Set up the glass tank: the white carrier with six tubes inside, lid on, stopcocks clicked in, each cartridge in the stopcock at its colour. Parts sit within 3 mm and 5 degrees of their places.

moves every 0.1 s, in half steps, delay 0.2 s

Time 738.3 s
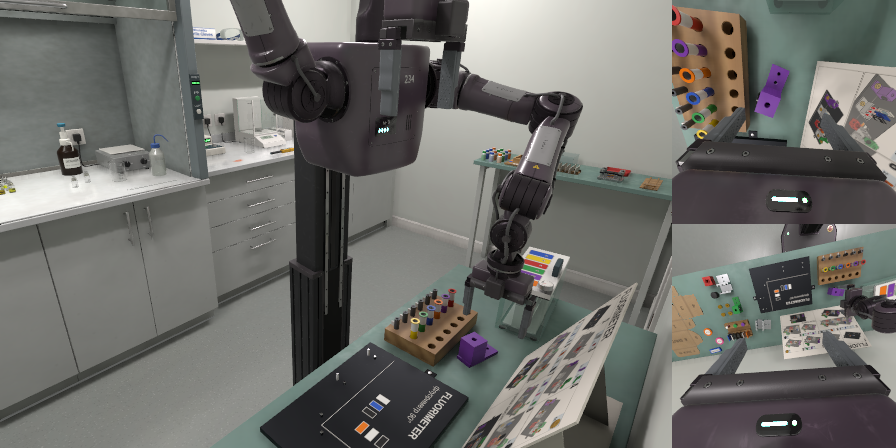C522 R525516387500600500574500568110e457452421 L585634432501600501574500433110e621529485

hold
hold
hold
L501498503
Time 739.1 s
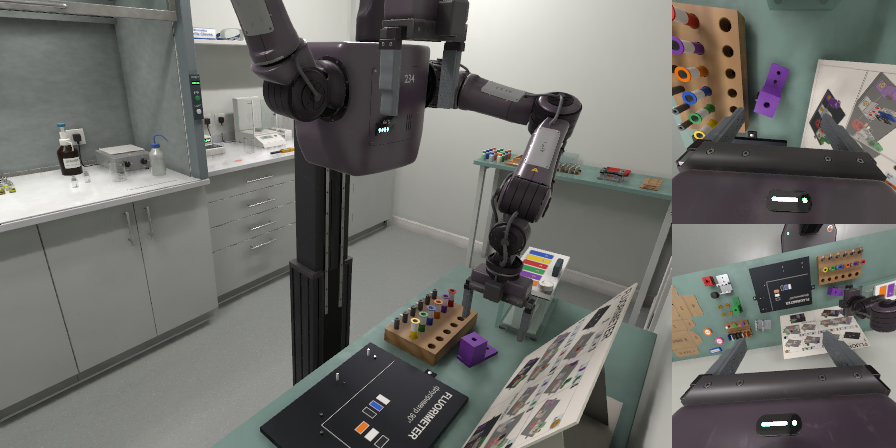C522 R526516387500600500574500568110e457452420 L585634432501600500574500433110e621529485

hold
B496499500
B486499500
B471499500
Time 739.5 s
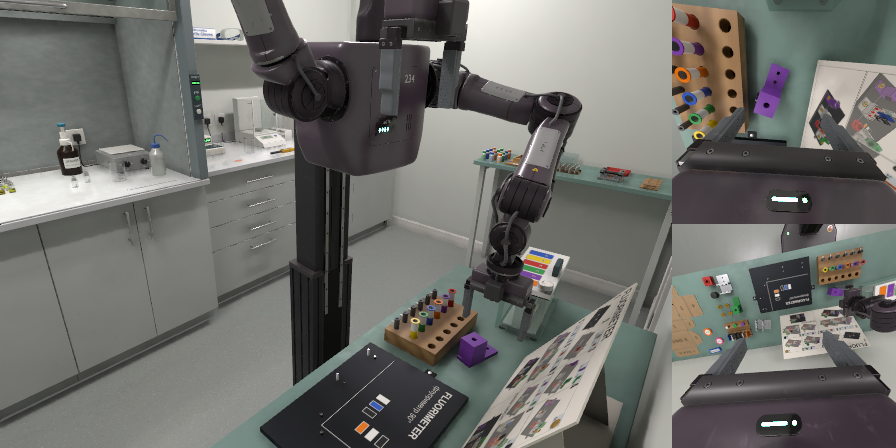C522 R526516387500600500574500568110e456452421 L585634432500600501574500433110e621529486

B458498500
B448497500
B443497499
B443497499
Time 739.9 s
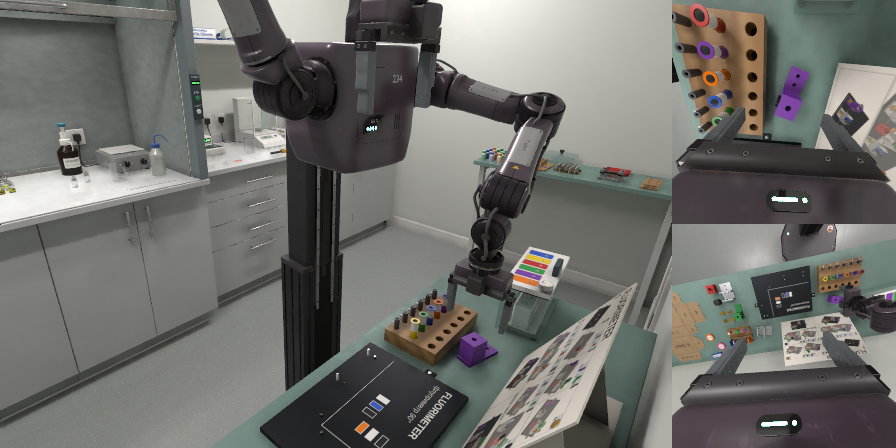C522 R516516396500600500574500568110e448452429 L576634441500600501574500433110e613529493

B448498500
B456498500
B468498500
B483499500
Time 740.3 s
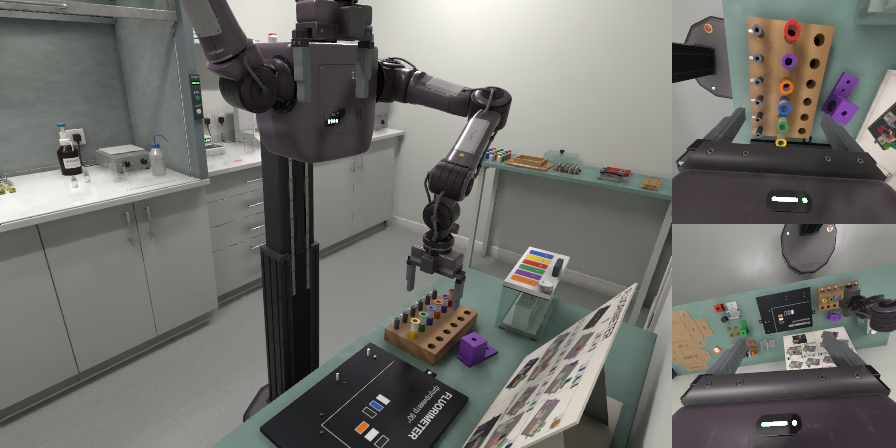C522 R496516416501600500574500568110e431452446 L556633460501600500574499433110e595529511

hold
hold
L490498489500500500460 B500500500
L470494480500500500460
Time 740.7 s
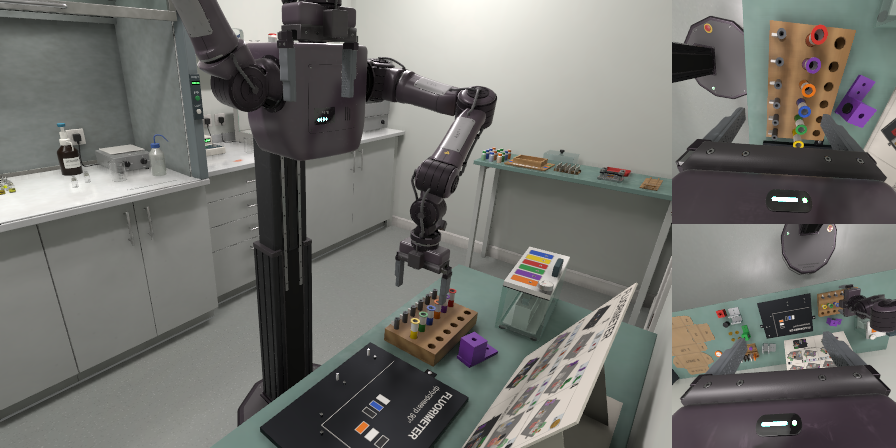C522 R493516419500600500574500568110e425452452 L553634463501600500574500433110e589529517

L443488470500500500460
L428488460
L444502466
L471516479499500502460
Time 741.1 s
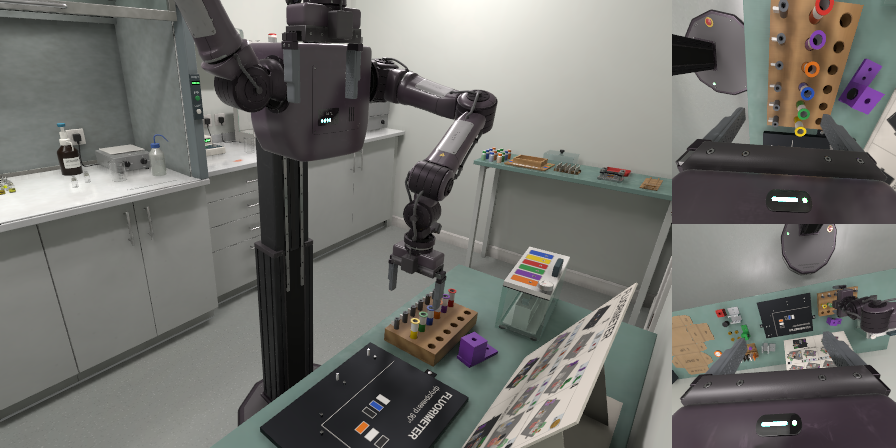C522 R493516420500600500574500568110e424452453 L542633456500600501574500433102e581531509

L494514491499500502460
L503504499499500502460
L502498504497502501464
hold
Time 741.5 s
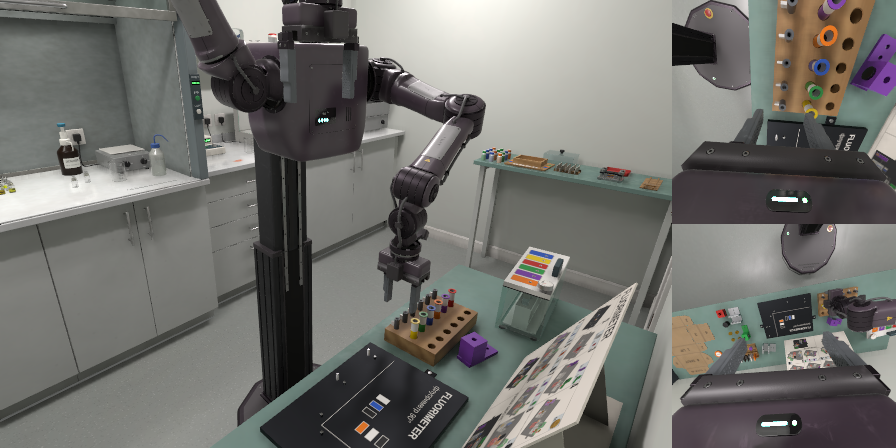C522 R493516419500600500574500568110e425452453 L539635453500600501574501433044e577533506

L497498505500500500500
hold
hold
hold
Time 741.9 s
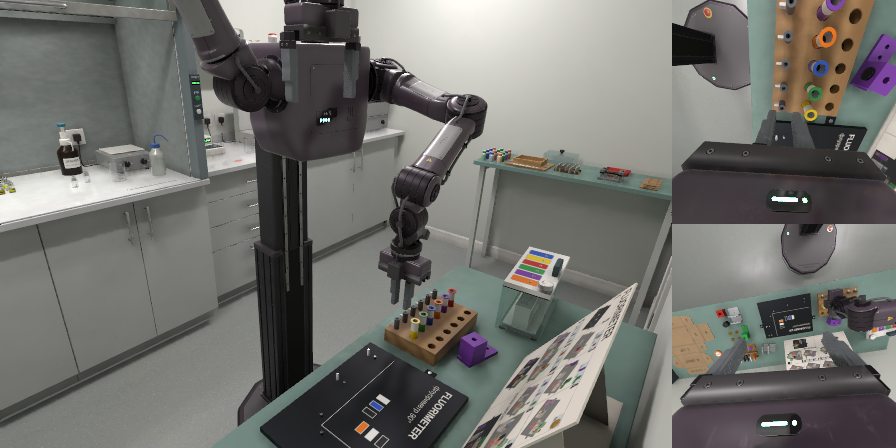C522 R493516419500600500574500568110e424452453 L538635453499600500574500433022e578533506

hold
hold
hold
hold
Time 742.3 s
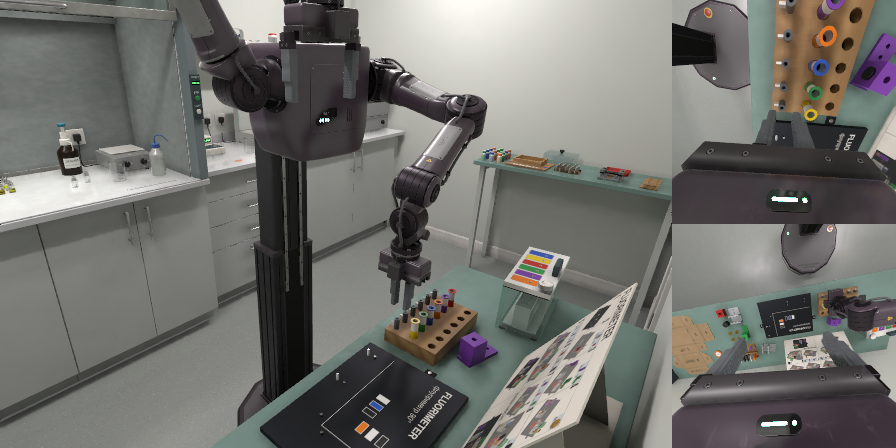C522 R493516419500600500574500568110e424452453 L539635453499600500574501433022e578533506

L499498504
L499498504
hold
hold
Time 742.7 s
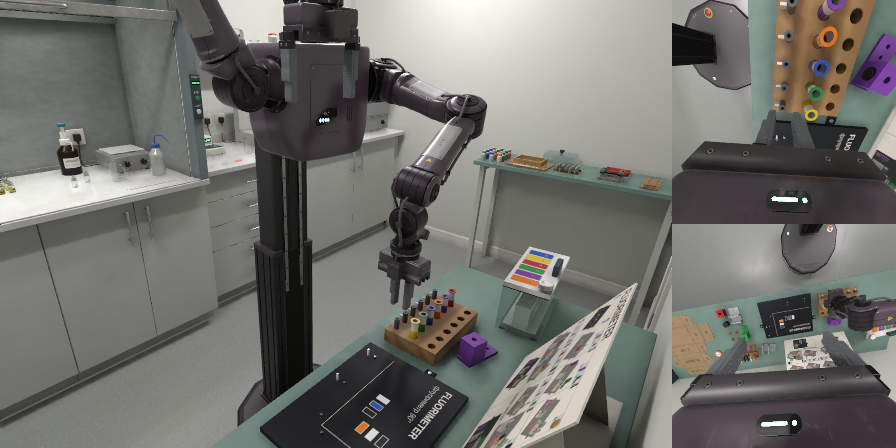C522 R493516419500600500574500568110e424452453 L538635453499600500574501433022e578533507

L499508504
L498520506
L497536505
L499546502e483522494
L499540504e484516492
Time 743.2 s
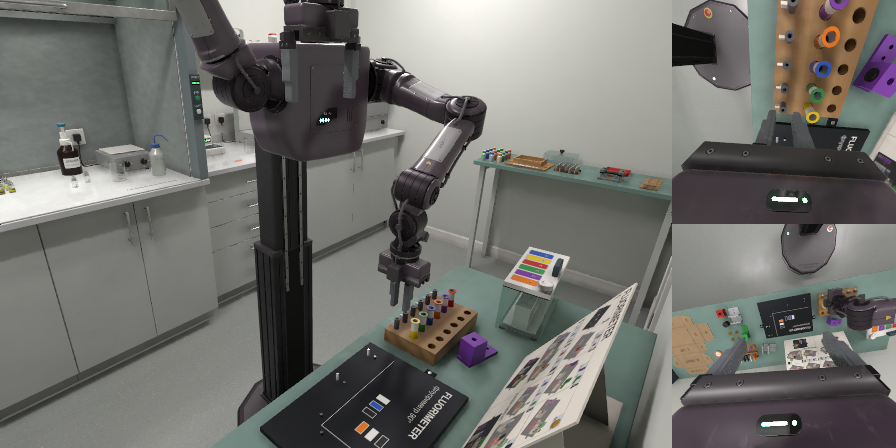C522 R493516419500600500574500568110e424452453 L538638454499600500574501433022e577536506

L501526503498500499484
L501514503
L499506504
hold
